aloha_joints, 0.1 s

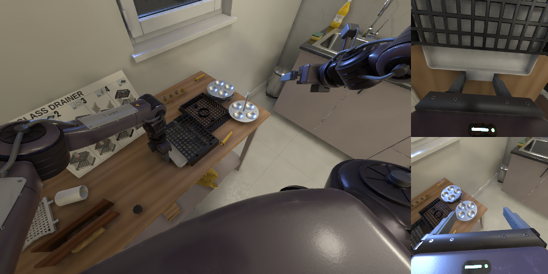R joints 68 123 -54 136 -56 -16 -47, 411 -499 357, 69 -34 -64, -43 -90 1, 110. L joints 83 0 -113 59 -72 6 -99, 517 21 24, -5 9 -99, -94 -35 1, 59. Torso joints 780. Base. Head -23 55. Camera 122 -31 661, 53 -22 -82, -39 -92 0
[1.457, 0.001, -1.980, 1.027, -1.263, 0.102, -1.727, 0.54, 1.179, 2.144, -0.948, 2.373, -0.981, -0.275, -0.822, 1.00, 0.780, 0.000, 0.000, 0.000, -0.396, 0.956]

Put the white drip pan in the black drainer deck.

[1.440, -0.118, -1.996, 0.864, -1.269, 0.149, -1.761, 0.45, 1.179, 2.144, -0.948, 2.374, -0.981, -0.275, -0.821, 1.00, 0.781, 0.000, 0.000, 0.000, -0.396, 0.956]
